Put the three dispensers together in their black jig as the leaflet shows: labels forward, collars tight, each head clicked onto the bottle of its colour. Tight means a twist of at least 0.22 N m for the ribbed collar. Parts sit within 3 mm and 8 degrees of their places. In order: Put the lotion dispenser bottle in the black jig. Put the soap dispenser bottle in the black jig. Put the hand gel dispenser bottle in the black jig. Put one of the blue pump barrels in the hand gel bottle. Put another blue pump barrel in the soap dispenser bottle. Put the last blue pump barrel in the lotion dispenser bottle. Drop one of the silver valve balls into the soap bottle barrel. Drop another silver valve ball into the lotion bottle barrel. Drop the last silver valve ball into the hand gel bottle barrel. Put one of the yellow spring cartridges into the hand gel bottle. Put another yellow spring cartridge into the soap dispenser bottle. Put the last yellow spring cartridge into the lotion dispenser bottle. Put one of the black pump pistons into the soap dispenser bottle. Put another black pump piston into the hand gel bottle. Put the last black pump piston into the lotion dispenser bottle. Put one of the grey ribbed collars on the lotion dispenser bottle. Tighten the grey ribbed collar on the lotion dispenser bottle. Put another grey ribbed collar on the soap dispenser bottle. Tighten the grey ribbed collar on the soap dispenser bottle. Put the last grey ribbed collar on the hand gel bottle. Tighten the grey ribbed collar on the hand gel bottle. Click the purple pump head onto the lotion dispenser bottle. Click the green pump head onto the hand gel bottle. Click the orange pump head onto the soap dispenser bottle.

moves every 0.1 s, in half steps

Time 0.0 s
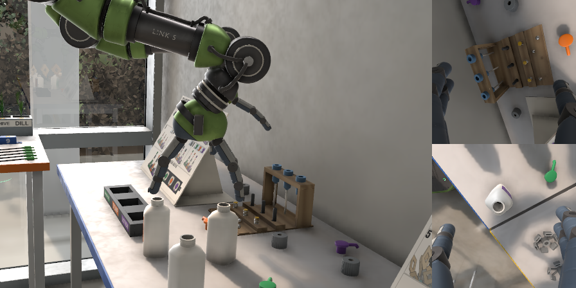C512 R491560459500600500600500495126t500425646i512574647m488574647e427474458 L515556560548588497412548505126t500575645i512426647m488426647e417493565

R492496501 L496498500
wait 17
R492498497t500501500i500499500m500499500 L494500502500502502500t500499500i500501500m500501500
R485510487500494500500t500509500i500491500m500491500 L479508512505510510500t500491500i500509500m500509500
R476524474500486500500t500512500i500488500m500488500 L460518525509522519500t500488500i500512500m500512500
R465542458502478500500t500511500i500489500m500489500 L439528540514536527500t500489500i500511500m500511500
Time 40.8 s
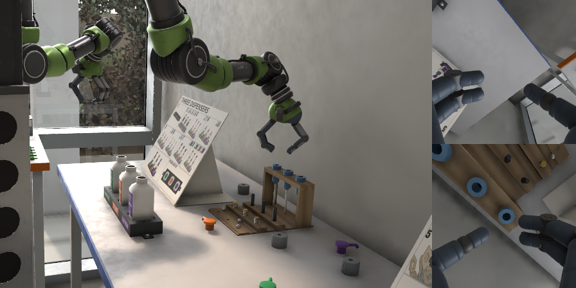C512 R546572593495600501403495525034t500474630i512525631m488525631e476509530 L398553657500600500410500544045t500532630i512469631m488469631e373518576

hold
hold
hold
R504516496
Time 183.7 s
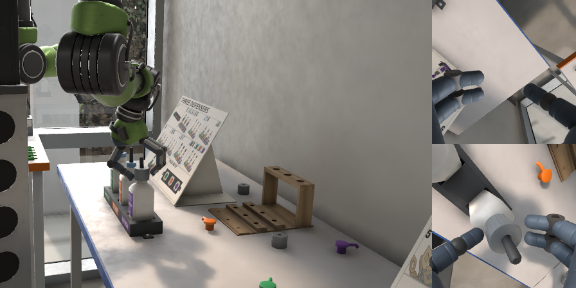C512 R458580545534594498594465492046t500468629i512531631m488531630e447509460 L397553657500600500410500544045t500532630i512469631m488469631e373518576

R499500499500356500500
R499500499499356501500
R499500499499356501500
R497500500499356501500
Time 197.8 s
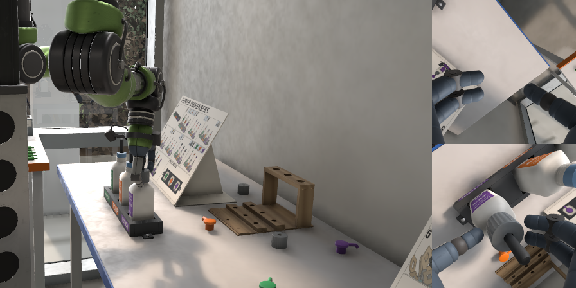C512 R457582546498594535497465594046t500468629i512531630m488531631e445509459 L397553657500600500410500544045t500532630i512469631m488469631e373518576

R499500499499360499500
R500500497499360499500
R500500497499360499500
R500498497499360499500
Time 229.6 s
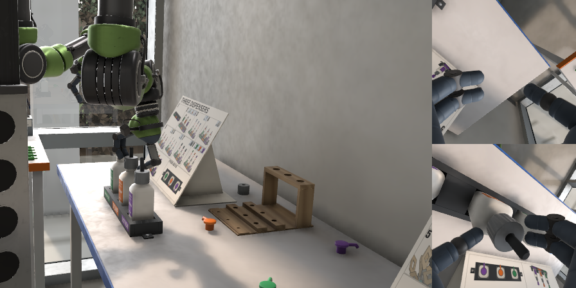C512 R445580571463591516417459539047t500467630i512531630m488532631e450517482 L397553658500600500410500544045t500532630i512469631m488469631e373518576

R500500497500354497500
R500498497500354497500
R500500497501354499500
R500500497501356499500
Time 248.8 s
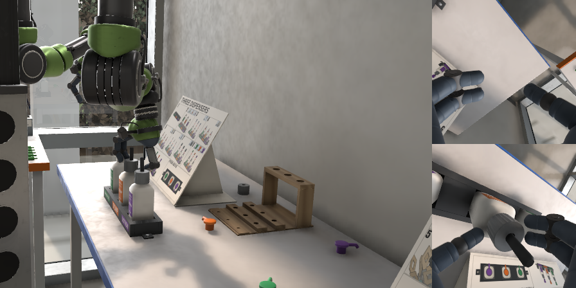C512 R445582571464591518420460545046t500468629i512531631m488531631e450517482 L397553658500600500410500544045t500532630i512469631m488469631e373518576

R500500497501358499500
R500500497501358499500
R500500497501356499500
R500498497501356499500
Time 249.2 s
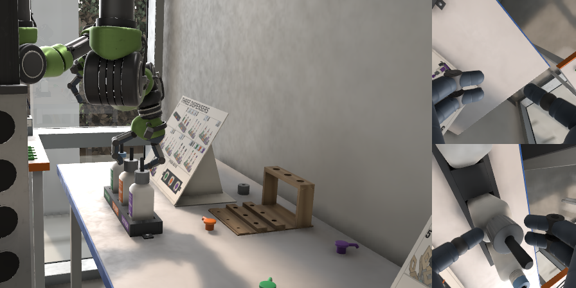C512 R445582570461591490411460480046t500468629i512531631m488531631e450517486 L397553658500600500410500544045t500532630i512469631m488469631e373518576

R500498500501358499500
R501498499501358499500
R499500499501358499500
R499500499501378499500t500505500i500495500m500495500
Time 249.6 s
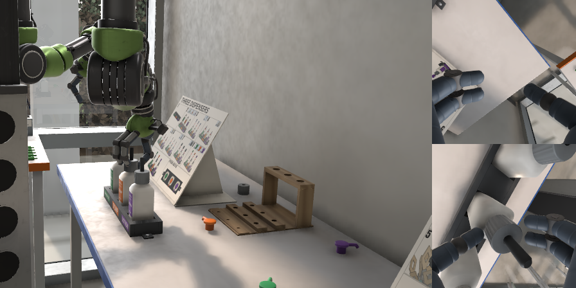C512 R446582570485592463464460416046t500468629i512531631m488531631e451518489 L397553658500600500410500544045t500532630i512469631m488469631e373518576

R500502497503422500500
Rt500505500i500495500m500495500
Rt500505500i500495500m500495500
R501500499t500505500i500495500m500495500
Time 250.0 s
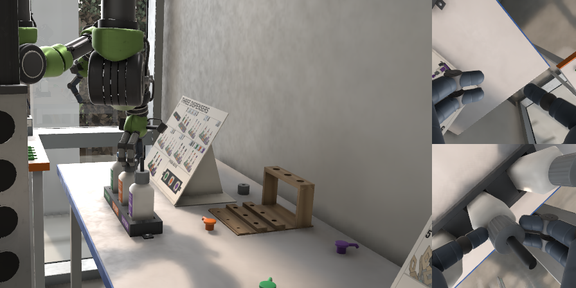C512 R446582570495592461485461409034t500474629i512525631m488526631e451517489 L397553658500600500410500544045t500532630i512469631m488469631e373518576

Rt500499500i500495500m500499500
Rt500501499i500499499m500499499
Rt500507497i500496498m500495498
Rt500513494i500494497m500492497
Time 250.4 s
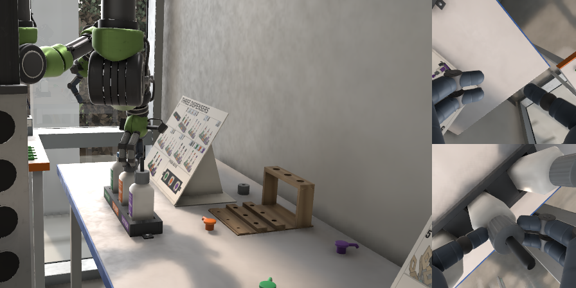C512 R446582570494592461485461409032t500475629i512523630m488525630e451518490 L397553658500600500410500544045t500532630i512469631m488469631e373518576

Rt500510496i500495498m500493498
Ri500494498
R500500497499516499500
R500500497499554499500
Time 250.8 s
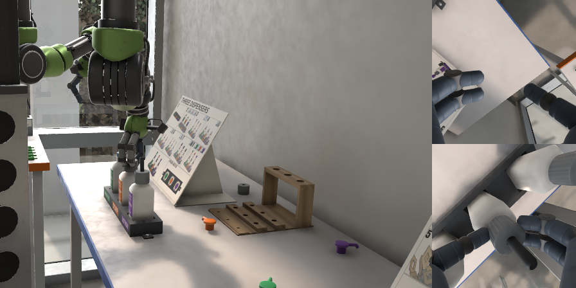C512 R446582570494592461483461410030t500476628i512523630m488525630e451517489 L397553658500600500410500544045t500532630i512469631m488469631e373518576

R500502497500594500500
R500502497500618500500
R500502497500626500500
R500502497500628500500t500509496i500493497m500491497
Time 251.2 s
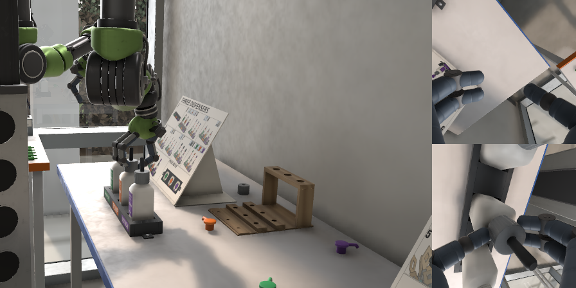C512 R446583570470592474429460442030t500476628i512523630m488525631e451517488 L397553658500600500410500544045t500532630i512469631m488469631e373518576

R500500497500628500500t500510496i500492497
R500500497500630500500t500512495i500491496m500490496
R500500497500630500500
R500500497500630500500t500511495
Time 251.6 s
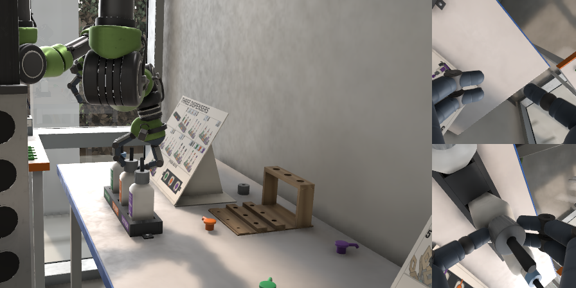C512 R445583570460592503409460507030t500477628i512523630m488524630e450517485 L397553657500600500410500544045t500532630i512469631m488469631e373518576

R500500497499612499500t500507497i500494498m500494498
R500498497499574499500t500501500i500499500m500499500
R500498500499520501500t500499500i500501500m500501500
R500496500499458501500t500497500i500502500m500502500
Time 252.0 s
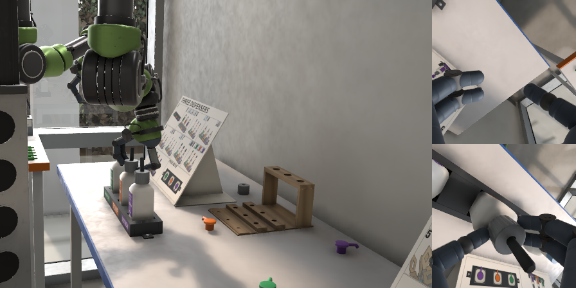C512 R445583571465592517418461541032t500475629i512524631m488526631e450517482 L397553657500600500410500544045t500532630i512469631m488469631e373518576

R500498500500410500500t500497500i500503500m500503500
R500496500500382500500t500494500i500507500m500506500
R500498500500374500500t500494500
R500498500500372500500m500503500
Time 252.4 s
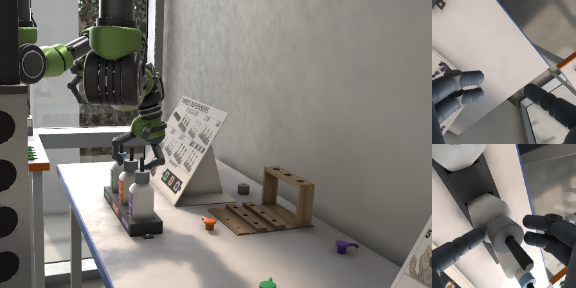C512 R445582570460592494409460489043t500470629i512529631m488530631e450517486 L397553658500600500410500544045t500532630i512469631m488469631e373518576

R500498500501370499500t500498501
R499498499503370500500
R500498497503370500500
R500498497500372500500
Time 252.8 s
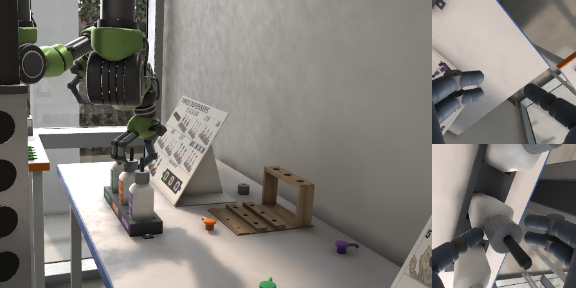C512 R445582570476592468442460429047t500468630i512531631m488531631e451517489 L397553658500600500410500544045t500532630i512469631m488469631e373518576

R500500500501388499500t500505500i500495500m500495500
R500502500501426499500
Rt500505500i500495500m500495500
Rt500505500i500495500m500495500
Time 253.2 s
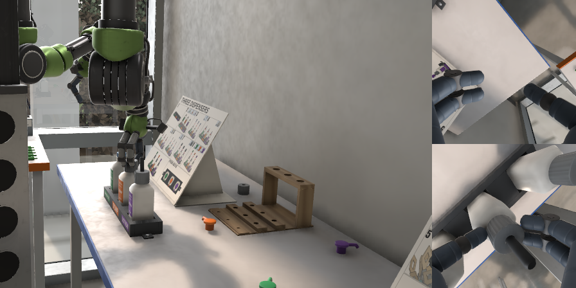C512 R446582570495592461484460410038t500472630i512527631m488527631e451518490 L397553658500600500410500544045t500532630i512469631m488469631e373518576

Rt500505500i500495500m500495500
Rt500500499i500495500m500499500
Rt500502499i500499500m500498499
Rt500507497i500497498m500495498
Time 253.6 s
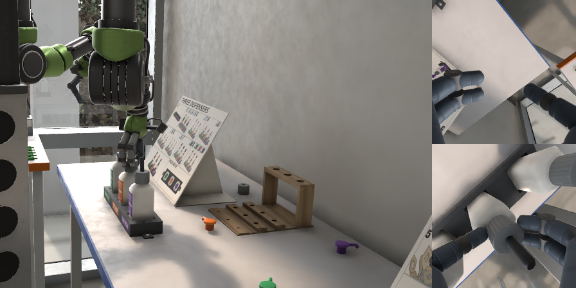C512 R446582570495592461484461409034t500473629i512523631m488525631e451518490 L397553658500600500410500544045t500532630i512469631m488469631e373518576

Rt500512495i500494497m500492497
Rt500510495m500493497
Rt500509496m500492497
R500500497499508501500t500510496i500492497m500490496
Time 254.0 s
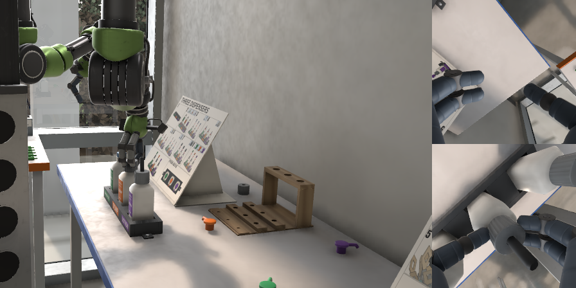C512 R446583570495592461484461409031t500476628i512523630m488525631e451518490 L397553658500600500410500544045t500532630i512469631m488469631e373518576

R500500497499536501500t500511495m500489496
R500502497500564500500i500491497
R500502497500584500500
R500500497500592500500
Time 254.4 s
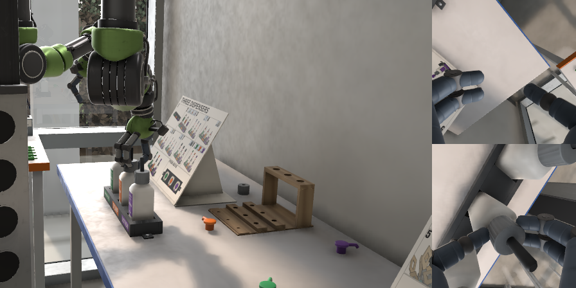C512 R446583570483592464459460418030t500476628i512522630m488524631e451517489 L397553658500600500410500544045t500532630i512469631m488469631e373518576

R500500497500594500500t500513494i500491496m500489495
R500500497500594500500t500514493i500490495m500487494
R500500497500592500500t500516492i500489495m500486494
R500500497499594499500
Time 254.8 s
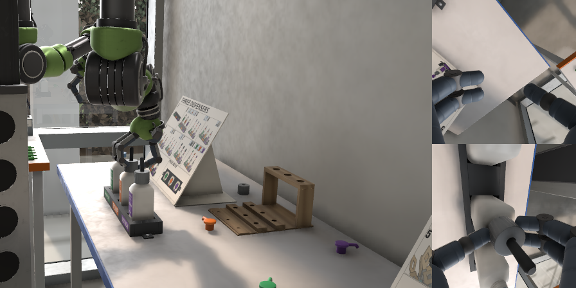C512 R446583570465592481419460457028t500477627i512521629m488524631e450517487 L397553657500600500410500544045t500532630i512469631m488469631e373518576

R499500499499594499500
R499500499499586499500m500485493
R497500500500558500500
R499500501
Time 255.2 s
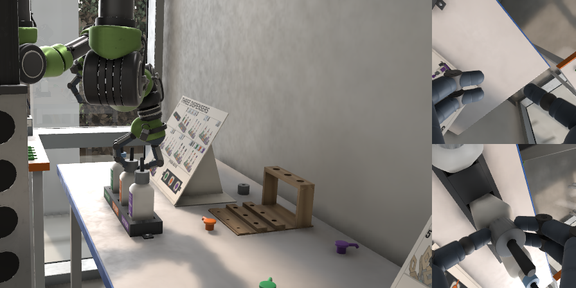C512 R446583570461592497408461493027t500478627i512520629m488525631e450517485 L397553657500600500410500544045t500532630i512469631m488469631e373518576

R499500501499512501500
Rt500513495i500493497m500483492
hold
hold
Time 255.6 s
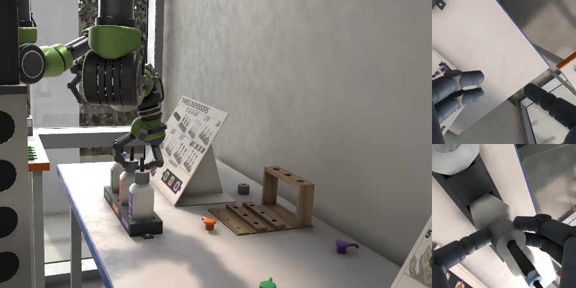C512 R446583570461592498408461498026t500479627i512519629m488525631e450517485 L397553657500600500410500544045t500532630i512469631m488469631e373518576

R497500503499510501500
R497500503499522501500
R499500501500524500500
hold
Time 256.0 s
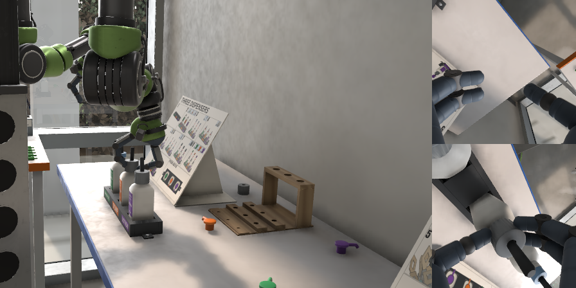C512 R446583570461592502408461507026t500479627i512519629m488525631e450517484 L397553657500600500410500544045t500532630i512469631m488469631e373518576

hold
Rt500512495m500482491
hold
hold
R499500501500534503500
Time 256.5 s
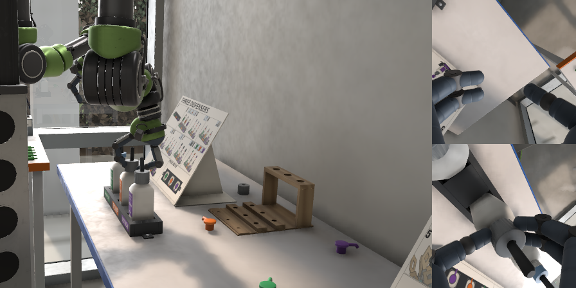C512 R446583570462592503408461508026t500479627i512519629m488525631e450517484 L397553657500600500410500544045t500532630i512469631m488469631e373518576

R499500501500562503500
R499500501500558503500
Rt500513495i500492497m500481489
hold
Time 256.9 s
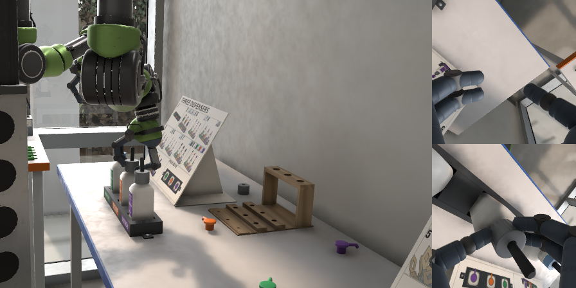C512 R445583570464592514414461534025t500479627i512518628m488526631e450517483 L397553657500600500410500544045t500532630i512469631m488469631e373518576

hold
hold
R502500504500516503500
R502500504501528501500
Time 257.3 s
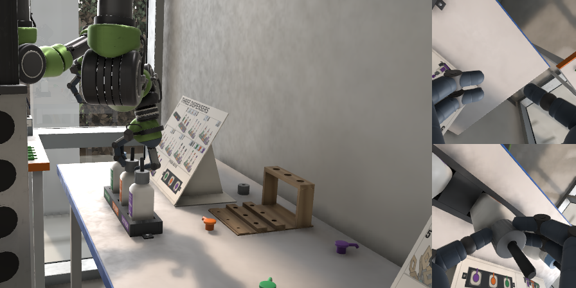C512 R445583570464592515416461538025t500480627i512518628m488526631e450517482 L397553657500600500410500544045t500532630i512469631m488469631e373518576

R502500504501526501500
Rt500512496i500493498m500479488
hold
hold
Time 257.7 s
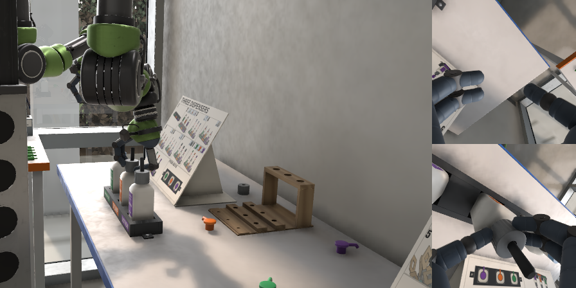C512 R445583570466592518419461544025t500480627i512517629m488526631e451516482 L397553657500600500410500544045t500532630i512469631m488469631e373518576

hold
hold
R502500504500536503500
R502500504500562503500
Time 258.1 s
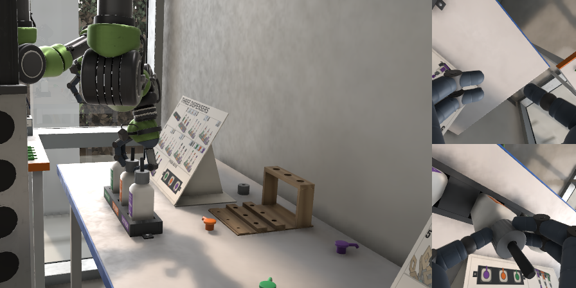C512 R445583570468592521424461552025t500480627i512517629m488526631e451516482 L397553657500600500410500544045t500532630i512469631m488469631e373518576

R502500504500560503500
hold
Rt500511496i500496499m500479487
Rt500512496m500477487
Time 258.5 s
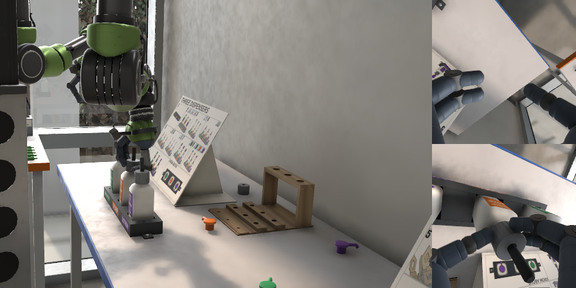C512 R445583570473592527436461566022t500480627i512514628m488526631e451516481 L396553657500600500410500544045t500532630i512469631m488469631e373518576

hold
hold
R504500507501516501500
R504500507501528501500
R504500507501526501500
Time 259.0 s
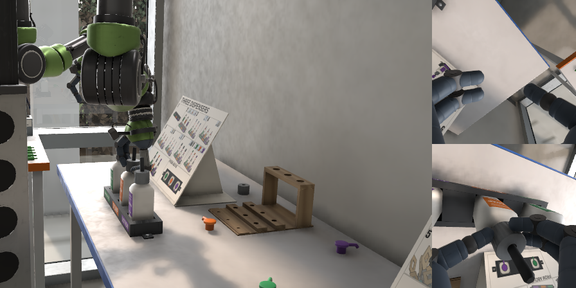C512 R445583570474592528438462569022t500481628i512514628m488526631e451516481 L396553657500600500410500544045t500532630i512469631m488469631e373518576

hold
Ri500500501m500478487
hold
hold
R506500508502514504500
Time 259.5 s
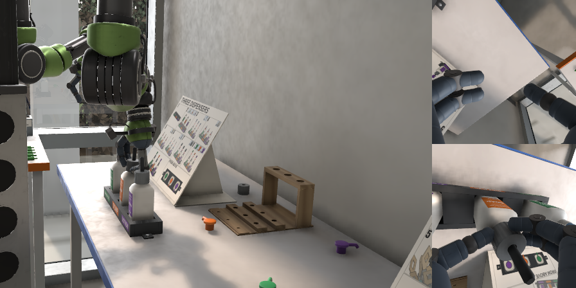C512 R445583570477593530444462573022t500481628i512513628m488526631e451516480 L396553657500600500410500544045t500532630i512469631m488469631e373518576

R504500507502522504500
R504500507503520503500
hold
hold
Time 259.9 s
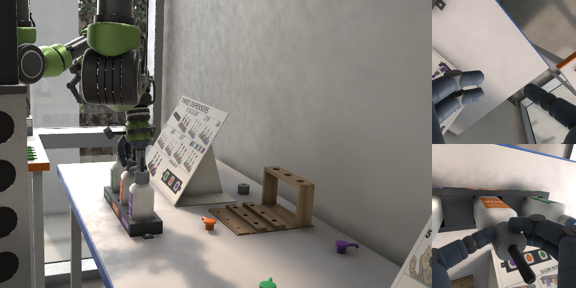C512 R445583570479592532450462578022t500481628i512513628m488527631e451516480 L396553657500600500410500544045t500532630i512469631m488469631e373518576

hold
Ri500501502
R507500507502504504500
hold
hold
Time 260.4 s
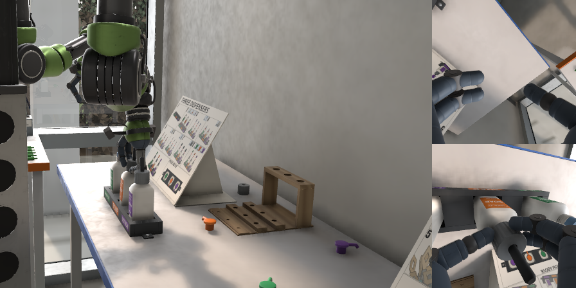C512 R445583570479592532450462578022t500481628i512514630m488527631e451516480 L396553657500600500410500544045t500532630i512469631m488469631e373518576

Rt500511496i500499500m500477486
R504500507503512503500
R504500507503524503500
R506500505503528503500m500476485
R506500505502522504500
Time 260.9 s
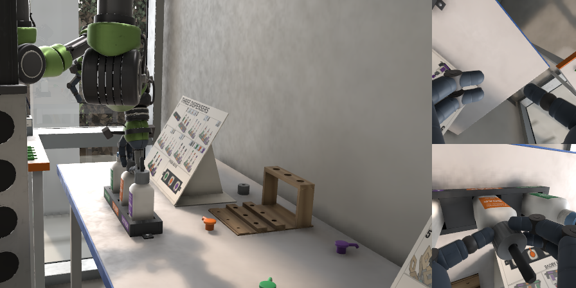C512 R445583570482592534457462582022t500481628i512513629m488527631e451516480 L396553657500600500410500544045t500532630i512469631m488469631e373518576

Rm500475484
hold
hold
R503502506503484503500
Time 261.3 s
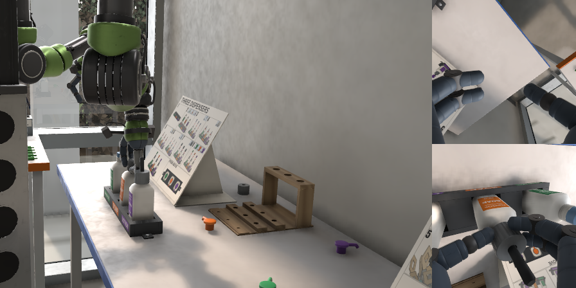C512 R445583570483592534461462584021t500481628i512513629m488526630e451516480 L397553657500600500410500544045t500532630i512469631m488469631e373518576

R503502506503470503500t500508497m500482492
R503500506503470503500t500503499m500493497
Rt500499500i500501500m500501500
Rt500498500i500502500m500502500
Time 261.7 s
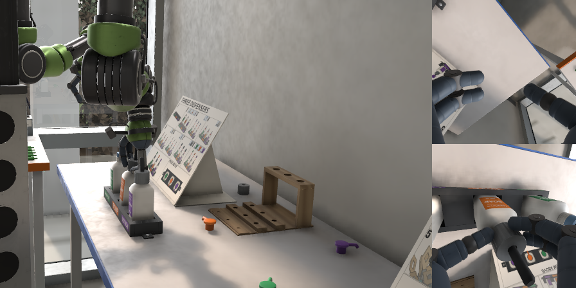C512 R446583570478592532450461578023t500480628i512513629m488528631e451516480 L397553657500600500410500544045t500532630i512469631m488469631e373518576

R500498506t500497500i500504500m500502500
R500492503t500496501i500505500m500503500
R500484503t500489501i500515500m500508506
R499470501t500488501i500518500
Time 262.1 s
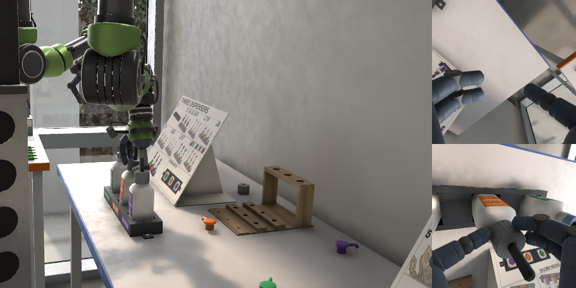C512 R446582571477592532450460577034t500475628i512520630m488532632e451516480 L397553658500600500410500544045t500532630i512469631m488469631e373518576

R499454499t500492501m500503502
R497436497t500498501i500506501m500496496
R500428500501500499500i500500501m500494495
R509442508501502496500m500496496
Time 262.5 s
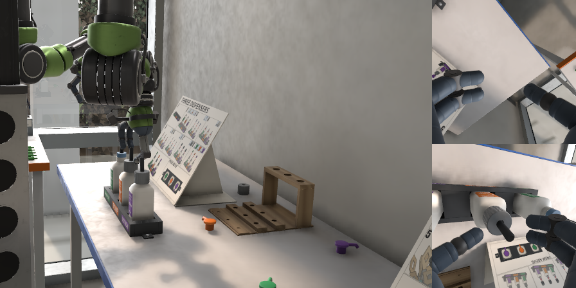C512 R446572571477592533450460577048t500467629i512533630m488533632e451516480 L397553658500600500410500544045t500532630i512469631m488469631e373518576

R523466519501506490500
R534500531498512487500
R538526544495518487500
R541546552491526489500
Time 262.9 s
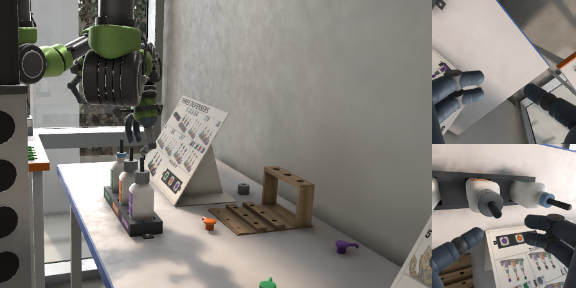C512 R451570576485593533452464580046t500468630i512531631m488531631e450517485 L397553657500600500410500544045t500532630i512469631m488469631e373518576

R542558558488534492500
R539564561486542495500
R538566562484548499500
R533562561485554502500
